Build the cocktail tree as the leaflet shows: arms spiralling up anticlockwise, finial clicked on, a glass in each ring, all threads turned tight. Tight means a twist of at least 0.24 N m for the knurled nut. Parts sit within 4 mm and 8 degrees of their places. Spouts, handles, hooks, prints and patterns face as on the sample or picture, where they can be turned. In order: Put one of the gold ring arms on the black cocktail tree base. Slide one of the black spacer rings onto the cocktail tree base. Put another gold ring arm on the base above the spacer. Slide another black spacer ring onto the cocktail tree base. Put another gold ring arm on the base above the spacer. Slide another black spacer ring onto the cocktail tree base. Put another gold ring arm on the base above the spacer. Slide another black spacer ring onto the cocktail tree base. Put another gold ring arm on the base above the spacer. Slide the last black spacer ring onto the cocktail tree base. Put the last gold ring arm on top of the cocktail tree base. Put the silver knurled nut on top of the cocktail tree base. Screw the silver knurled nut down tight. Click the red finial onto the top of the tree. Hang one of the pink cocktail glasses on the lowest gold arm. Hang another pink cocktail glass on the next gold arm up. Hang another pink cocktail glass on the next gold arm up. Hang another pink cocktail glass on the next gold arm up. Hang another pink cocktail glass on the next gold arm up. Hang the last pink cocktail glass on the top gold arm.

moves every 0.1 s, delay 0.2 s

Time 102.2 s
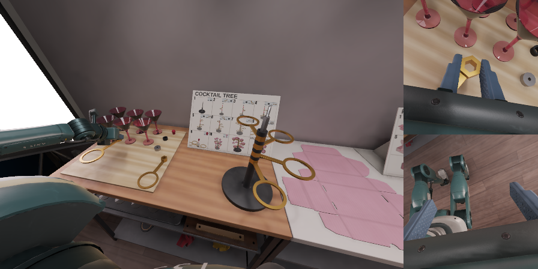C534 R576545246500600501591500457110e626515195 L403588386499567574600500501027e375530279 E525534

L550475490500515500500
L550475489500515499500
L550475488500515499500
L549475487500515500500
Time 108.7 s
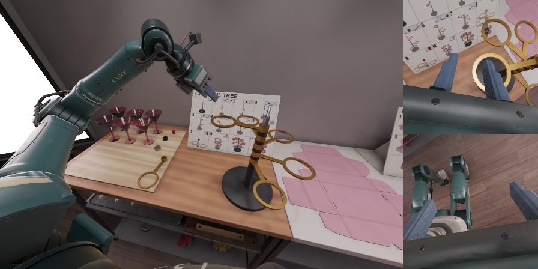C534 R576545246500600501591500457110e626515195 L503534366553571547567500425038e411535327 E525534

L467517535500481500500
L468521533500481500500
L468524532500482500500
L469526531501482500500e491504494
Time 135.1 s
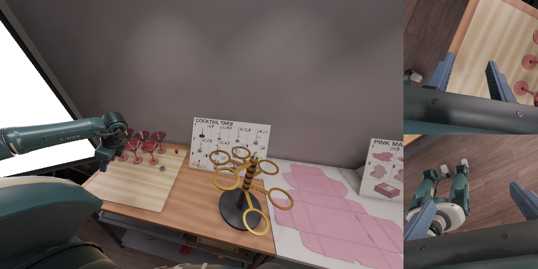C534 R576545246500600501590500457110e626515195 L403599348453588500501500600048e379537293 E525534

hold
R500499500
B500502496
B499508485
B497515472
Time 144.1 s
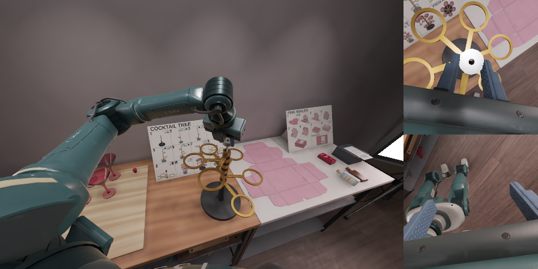C534 R576545246500600501591500457110e625514195 L522569348524588540586500449032e437539336 E525534

L500506500
L500506500
hold
hold
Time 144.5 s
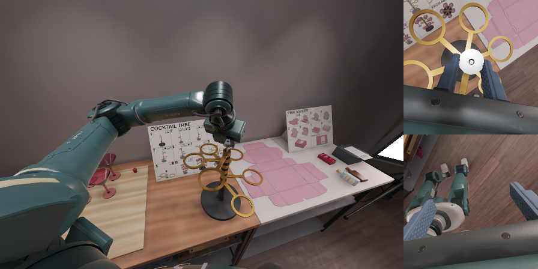C534 R576545246500600501591500457110e626515195 L522570348525588541586500449032e437540337 E525534

L500504500
L500502500
L500501500
hold
hold
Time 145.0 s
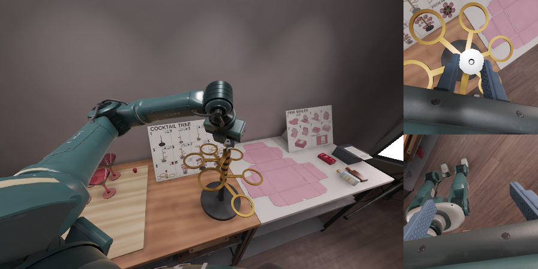C534 R576545246500600501591500457110e626515195 L522570348524588540586500449032e437540337 E525534

L500502500
L500503500
hold
L500504500
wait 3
L500504499
hold
L499504500
hold
hold
L499505501
L499504502
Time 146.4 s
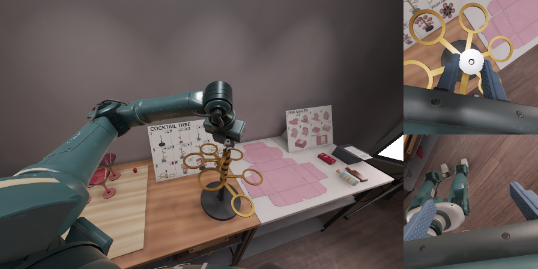C534 R576545246500600501591500457110e626514195 L522570348525588541586500449032e437540337 E525534

L500504502
L501504501
L501504502
hold
L502504501
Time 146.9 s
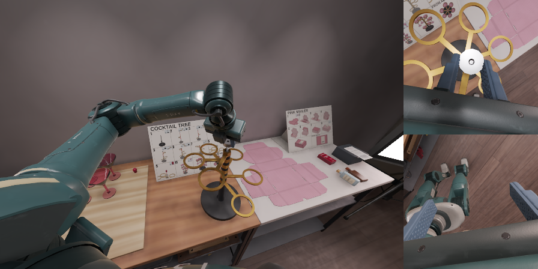C534 R576545246500600501591500457110e626515195 L522570348524588541586500449032e437540337 E525534

L502504500
L501504499
hold
L501504498
L500504497499500500500
L499504497
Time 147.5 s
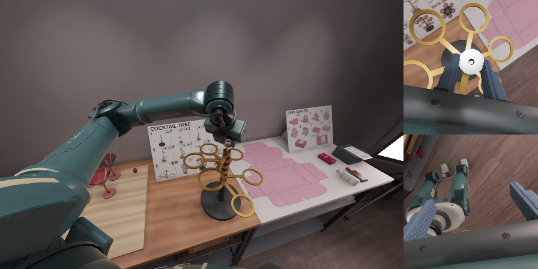C534 R576545246500600501591500457110e626514195 L522570348524588541586500449032e437540337 E525534

hold
L500501500
L500502500
L500503500
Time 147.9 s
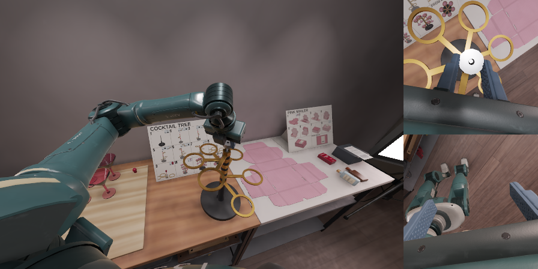C534 R576545246500600501591500457110e625514195 L522571347524588540586500449032e437541336 E525534

L500504500
L500504500
L500504500
L500504500
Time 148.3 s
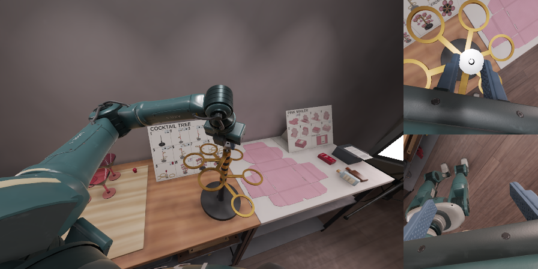C534 R576545246500600501591500457110e625514195 L522573347524588540586500449032e437541336 E525534

L500504500
L500504500
L500504500
L500504500
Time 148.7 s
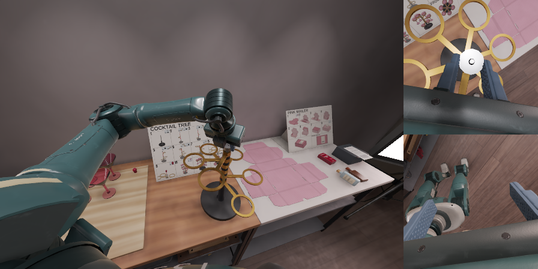C534 R576545246500600501591500457110e625514195 L522574347524588540586500449032e437542336 E525534

L500504500
L500504500
L500504500501500500500
L499504500
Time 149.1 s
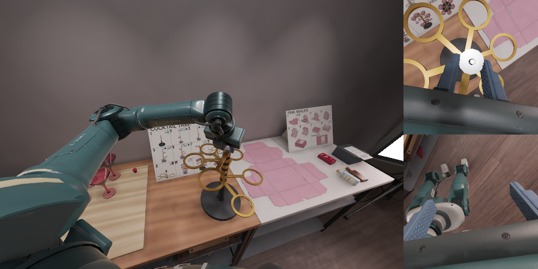C534 R576545246500600501591500457110e625514195 L522576347524588540586500449032e437543336 E525534

L499505500500500500500
L499506500
L500506500499500501500
L500505500
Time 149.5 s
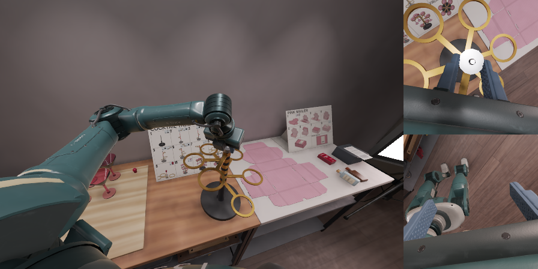C534 R576545246500600501591500457110e626515195 L522576348525588541586500449032e436543336 E525534

hold
hold
L500500501500500500500
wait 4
L500499500
L500499500499500501500
L500501500
L500503500
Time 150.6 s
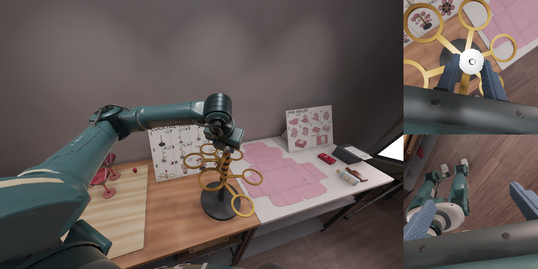C534 R576545246500600501591500457110e625514195 L522576347524588541586500449032e437543336 E525534

hold
hold
L500503500500500501516
hold
hold
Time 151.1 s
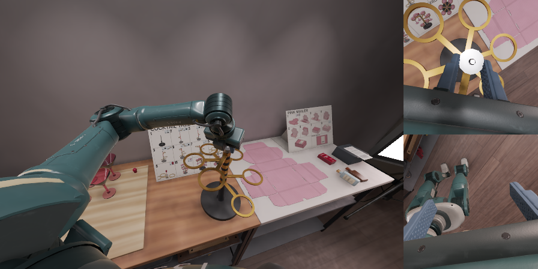C534 R576545246500600501591500457110e626514195 L522577347524588541586500449038e437543336 E525534

L500500500499500500500
L500500500497500501500
L501501501495500503500
L501500500491500505500
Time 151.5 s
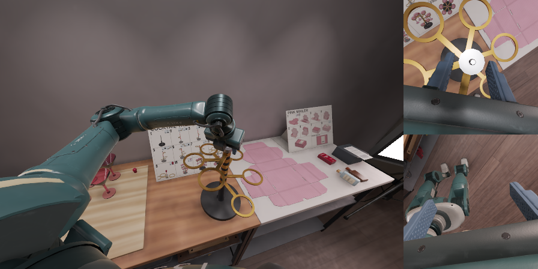C534 R576545246500600501591500457110e626514195 L522577347523589540586500450048e437543336 E525534

L500500500488500507500
L500500501486500509500
L500500501485500509500
L500499500485500508500
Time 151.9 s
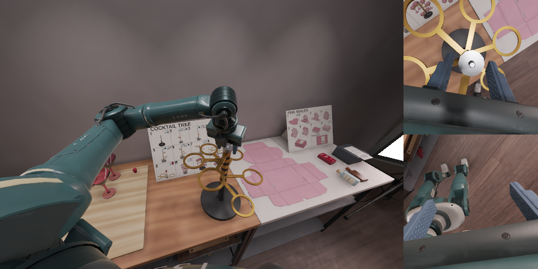C534 R576545246500600501591500457110e626514195 L522577348515595526586500450048e443542337 E525534

L500499500486500508500e515492501
L501499500490501506500e512488501
L501499500493500504500
hold
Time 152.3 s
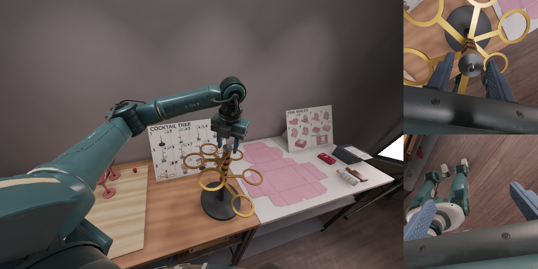C534 R576545246500600501591500457110e625514195 L523577348502600503586500449048e449539338 E525534

hold
hold
L499501500500490500495
L499501500500478500500
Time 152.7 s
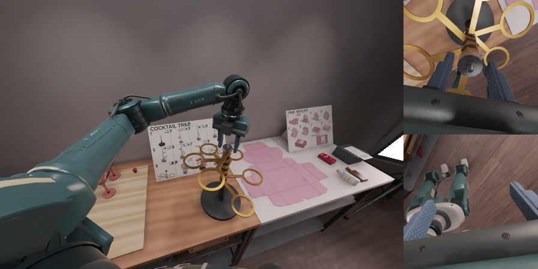C534 R576545246500600501591500457110e626514195 L523576348500600500586500450048e450538338 E525534

L500500500500465500500
L500500500500456500500
L500500500499452500500e500498501
L500500500499450500500
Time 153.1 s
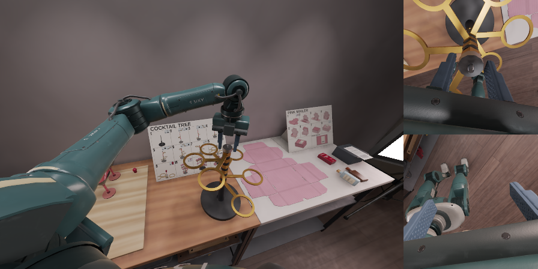C534 R576545246500600501591500457110e625514195 L523576348500600500599500487043e450538338 E525534

L500500500500450500500
L500500500500451500500
L500500500499451500500
L500500500499453500500
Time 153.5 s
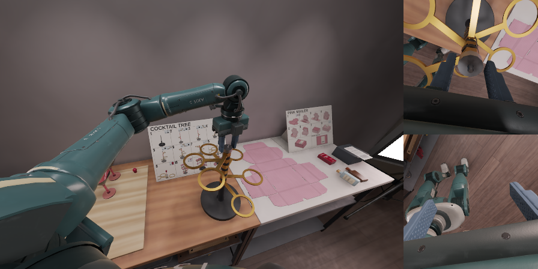C534 R576545246500600501591500457110e626515195 L523577348500600500575500566043e450538338 E525534

L500500500500462500500
L500500500500472500486
L500500500500485500500
L500499500
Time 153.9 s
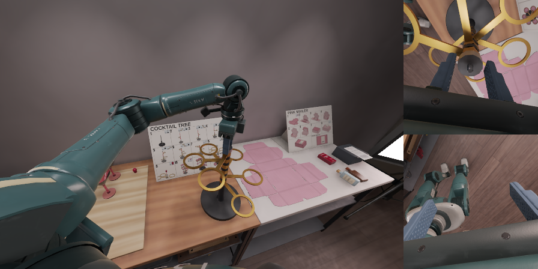C534 R576545246500600501591500457110e626515195 L523577348500600500526500597037e450538338 E525534

hold
L501500501500500500500
L500501501500500500493
L500502501500502500500
L500502501500511500500
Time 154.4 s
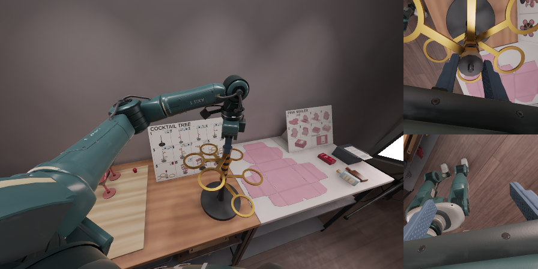C534 R576545246500600501591500457110e626515195 L523577348500600500522500598034e450538338 E525534

L500502501500523500500
L501502501500538500500
L501502501501549500500
L500502501501553500500
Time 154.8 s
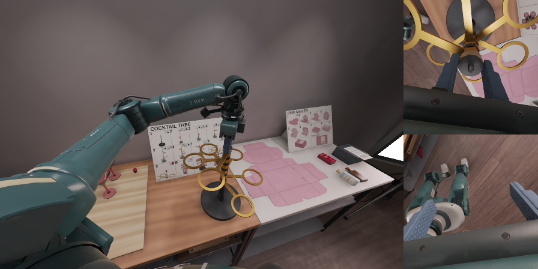C534 R576545246500600501591500457110e626515195 L523577348500600500545500589034e450538338 E525534

L500502501501554500500
L500502501501554500500
L500502500501555500500
L500502500501555500500
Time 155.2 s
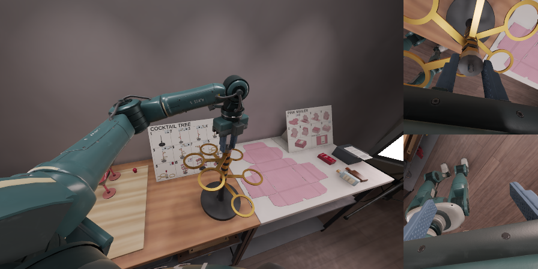C534 R576545246500600501591500457110e626515195 L522577348500600500598500521034e450538338 E525534

L500502500501554500500
L500502500500554500500
L500502500500554500500
L500502500500555500500
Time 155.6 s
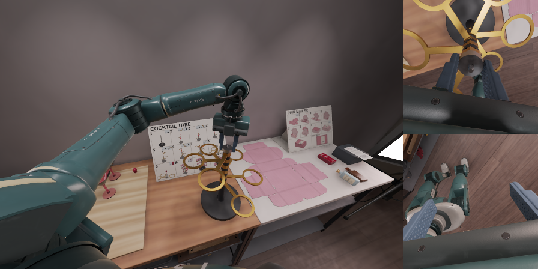C534 R576545246500600501591500457110e626515195 L523577348500600500582500443034e450538338 E525534

L500501501500554500500
L500501501500554500500
L500501501501554500500
L500501501501554500500
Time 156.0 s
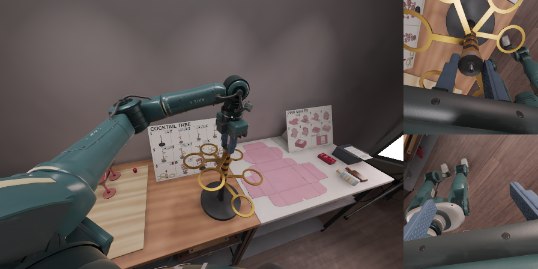C534 R576545246500600501591500457110e626515195 L523577348500600500525500403034e450538338 E525534

L500501501501554500500
L500501501501553500500
L500501501501554499500
L500501501501554499500
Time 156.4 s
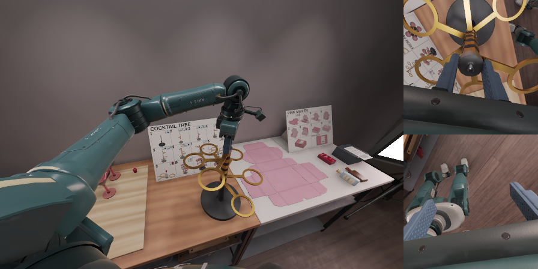C534 R576545246500600501591500457110e626515195 L523577348500600500446499416034e450538338 E525534

L500501501501554500500
L500501501501553500500
L500501501501553499500
L500501501501553499500
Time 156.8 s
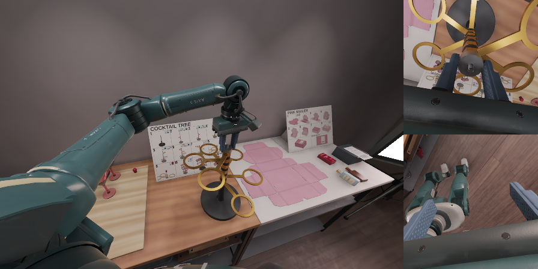C534 R576545246500600501591500457110e626515195 L523577348500600500402499482034e450538338 E525534

L500501501501554499500
L500501501501554499500
L500501501500551500500
L500501501500542500500
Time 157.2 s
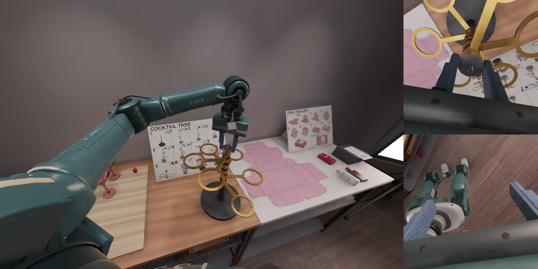C534 R576545246500600501591500457110e626515195 L522577348500600500419500559034e450538338 E525534

L500501501500530500500
L500501501500516500500
hold
hold
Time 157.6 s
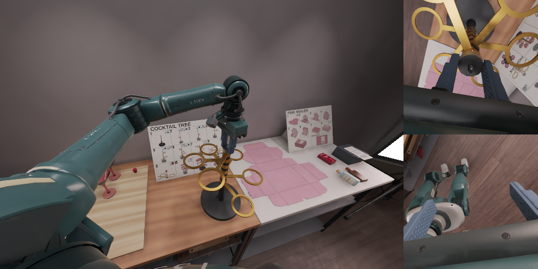C534 R576545246500600501591500457110e626515195 L522577348500600500463500593034e450538338 E525534

L500502501500492500510
L500502501500481500509
L500503501500466500500
L501501500500453500500
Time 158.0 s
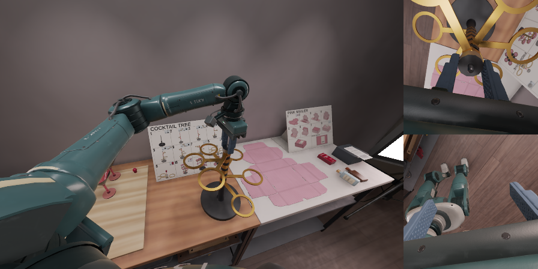C534 R576545246500600501591500457110e626515195 L522577348500600500457500590040e450538338 E525534

L501500499500448500500
L500500499499446499500
L500500500499446499500
L500500500499446500500
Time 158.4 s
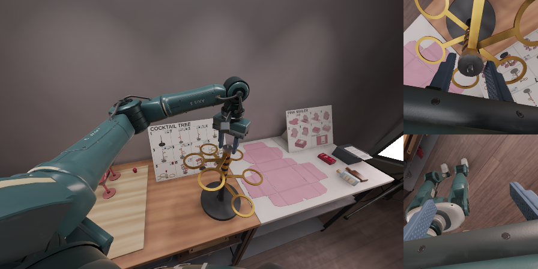C534 R576545246500600501591500457110e625515195 L523578348500600500409500541043e450539338 E525534

L500500499500447500500
L500500500500446500500e499497501
L500499500499446500500
L500499500499446500500
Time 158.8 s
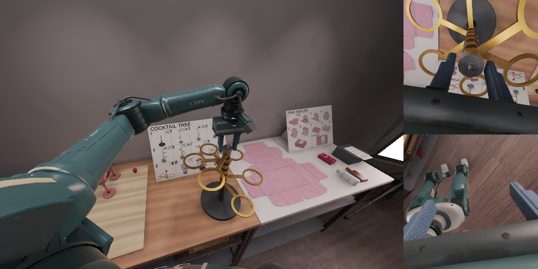C534 R576545246500600501591500457110e625515195 L523578348500600500413500452043e450538338 E525534

L500500500500446500500
L500501500500446500500
L500500500500446500500
L500500500499446500500
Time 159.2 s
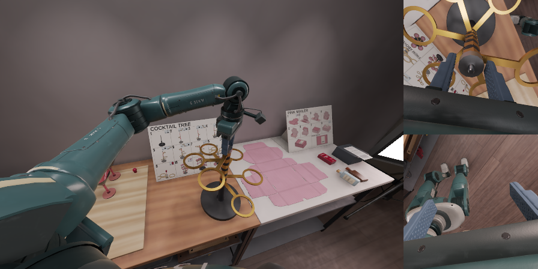C534 R576545246500600501591500457110e626515195 L523578348500600500466500406043e450538338 E525534

L500500500499446500500
L500500500500446500500
L500500500500446500500
L500500500500446500500
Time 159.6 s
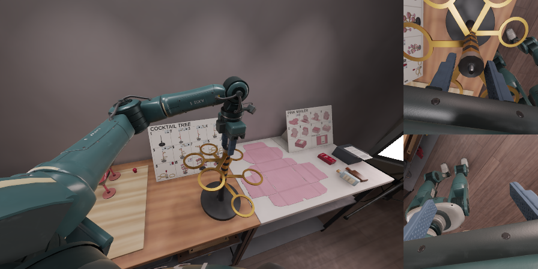C534 R576545246500600501591500457110e626514195 L522578348500600500547500412043e450538338 E525534

L500500500499446500500
L500500500499446500500
L500500500500446500500
L500500500500446500500
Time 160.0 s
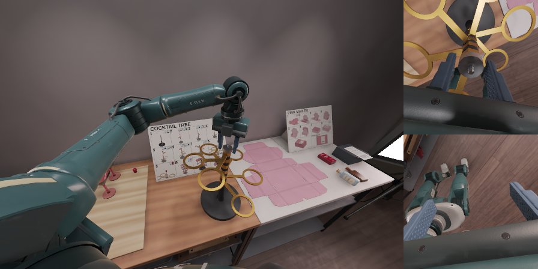C534 R576545246500600501591500457110e626514195 L523578348500600500597500474043e450539338 E525534

L500500500499446500500
L500500500499446500500
L500500500500446500500e500496501
L500500500500448500500
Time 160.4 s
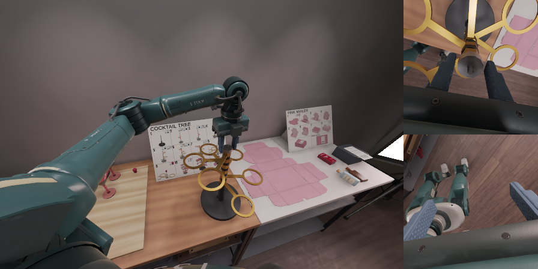C534 R576545246500600501591500457110e626514195 L523578348500600500585500553043e450539338 E525534

L500500500499457500500
L500500500499471500484
L500500500500495500500
L500500500500518500500
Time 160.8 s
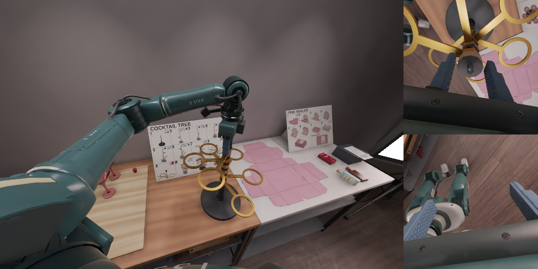C534 R576544246500600501591500457110e625514195 L523577348500600500530500595043e450538338 E525534

L500500501501536500500
L500500501501548500500
L500500501501553500500
L500500501501553500490
